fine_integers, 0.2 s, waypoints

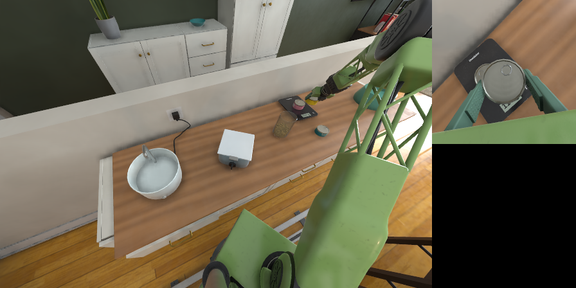R 1081 181 120, 52 24 -82, 43 -90 0, 74. Base. Camera 0 238 740, 48 34 -80, 58 -82 0
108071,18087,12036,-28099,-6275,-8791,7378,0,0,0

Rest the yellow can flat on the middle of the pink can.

108170,19006,11709,-28075,-6268,-8810,6442,21,1,-1
